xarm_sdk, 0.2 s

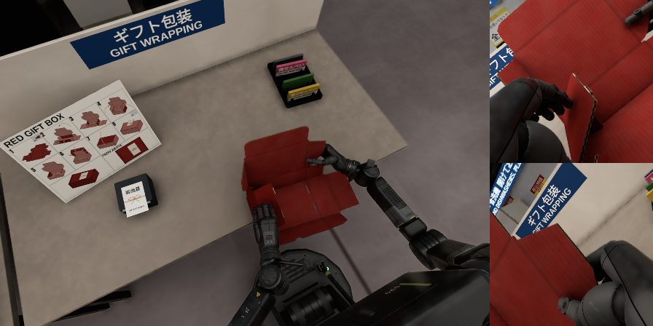R 489 -154 906, 21 98 1, 97 -21 9, 0, tips 16 42 123, 21 57 124, 5 51 124, -12 48 120, -27 52 109. L 362 76 874, 47 -19 -86, -80 31 -51, 76, tips 16 -4 126, 20 -96 126, 4 -95 125, -12 -94 121, -28 -94 107. Base. Camera 233 237 1818, 34 -18 -92, -44 -90 1
right.set_servo_cartesian([488.5, -154.2, 906.2, 81.1, -84.5, 176.8])
right.set_gripper_position(0)
right.move_thumb(16.5, 42.0, 123.4)
right.move_index(21.0, 56.6, 124.2)
right.move_middle(5.1, 50.5, 123.9)
right.move_ring(-11.7, 48.4, 120.1)
right.move_little(-27.0, 52.1, 109.2)
left.set_servo_cartesian([362.4, 75.9, 874.4, -149.2, -0.5, -111.2])
left.set_gripper_position(674)
left.move_thumb(15.7, -4.2, 126.0)
left.move_index(20.0, -96.0, 125.8)
left.move_middle(3.8, -94.6, 125.3)
left.move_ring(-12.3, -94.0, 121.3)
left.move_little(-28.0, -94.4, 107.1)
base.move(0.0, 0.0, 0.0)

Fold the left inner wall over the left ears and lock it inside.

right.set_servo_cartesian([488.3, -152.2, 906.0, 82.4, -84.5, 175.7])
right.move_thumb(10.6, 65.3, 112.1)
right.move_index(20.5, 47.1, 120.6)
right.move_middle(4.9, 36.1, 114.8)
right.move_ring(-11.7, 48.2, 120.0)
right.move_little(-27.1, 52.0, 109.2)
left.set_servo_cartesian([367.9, 76.3, 873.0, -149.7, -0.3, -112.6])
left.set_gripper_position(728)
left.move_thumb(14.7, 1.7, 125.0)
left.move_index(21.1, -96.7, 125.8)
left.move_middle(3.8, -97.8, 125.3)
left.move_ring(-12.3, -96.3, 121.8)
left.move_little(-28.0, -96.2, 106.5)
base.move(0.0, 0.1, 0.0)
